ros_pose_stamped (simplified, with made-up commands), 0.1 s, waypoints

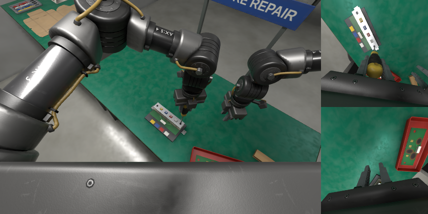R 397 -299 962, 0 0 -100, -100 0 0, 26. L 405 -108 1012, 0 0 -100, 14 -99 0, 31. Base. Head 0 60. Camera 117 0 1527, 50 0 -87, 0 -100 0
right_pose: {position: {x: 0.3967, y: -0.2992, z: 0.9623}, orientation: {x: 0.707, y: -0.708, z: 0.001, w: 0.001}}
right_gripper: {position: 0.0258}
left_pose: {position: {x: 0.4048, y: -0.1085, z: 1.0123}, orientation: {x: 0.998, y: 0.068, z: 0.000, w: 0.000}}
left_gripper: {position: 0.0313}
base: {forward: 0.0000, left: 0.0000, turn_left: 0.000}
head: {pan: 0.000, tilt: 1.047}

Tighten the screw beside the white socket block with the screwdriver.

right_pose: {position: {x: 0.3963, y: -0.2991, z: 0.9621}, orientation: {x: 0.702, y: -0.712, z: -0.001, w: -0.001}}
left_pose: {position: {x: 0.4047, y: -0.1078, z: 1.0127}, orientation: {x: 0.949, y: 0.316, z: 0.000, w: 0.000}}
left_gripper: {position: 0.0000}
base: {forward: 0.0003, left: 0.0000, turn_left: 0.001}
head: {pan: 0.011, tilt: 1.043}
